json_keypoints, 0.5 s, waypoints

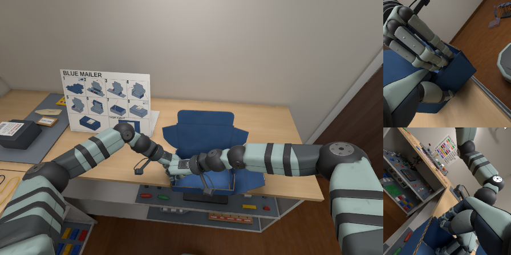R 409 110 902, 0 34 -94, -1 94 34, 0, tips 11 34 104, 18 38 104, 3 40 104, -11 38 102. L 466 121 843, -1 -4 -100, -4 100 -4, 8, tips 12 -39 104, 18 -58 105, 4 -60 104, -10 -59 102. Base. Head 6 49. Camera 129 8 1513, 66 7 -75, 11 -99 0
{"right": {"points": [408.4, 69.4, 1015.5, 408.9, 100.3, 899.1, 408.8, 119.2, 905.8], "thumb": [11.2, 33.6, 104.0], "index": [18.5, 38.1, 104.1], "middle": [3.1, 40.3, 104.2], "ring": [-10.8, 38.2, 102.1]}, "left": {"points": [467.1, 125.9, 962.4, 465.8, 134.8, 842.0, 467.0, 107.3, 843.1], "thumb": [12.2, -39.2, 104.0], "index": [18.1, -58.3, 104.5], "middle": [3.6, -60.4, 104.4], "ring": [-10.4, -59.1, 102.4]}, "base": [0.0, 0.0, 0.000], "head": [0.105, 0.847]}

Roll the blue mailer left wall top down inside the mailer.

{"right": {"points": [409.9, 68.8, 1001.6, 408.8, 97.5, 884.6, 409.0, 116.5, 891.0], "thumb": [13.2, 41.3, 101.9], "index": [17.9, 35.8, 102.7], "middle": [3.3, 38.4, 104.4], "ring": [-10.7, 38.6, 102.1]}, "left": {"points": [468.0, 126.1, 962.0, 466.5, 136.6, 841.4, 467.8, 105.7, 842.7], "thumb": [12.2, -38.1, 104.0], "index": [18.1, -60.5, 104.7], "middle": [3.6, -62.5, 104.5], "ring": [-10.4, -61.1, 102.4]}, "base": [0.0, 0.1, 0.000]}
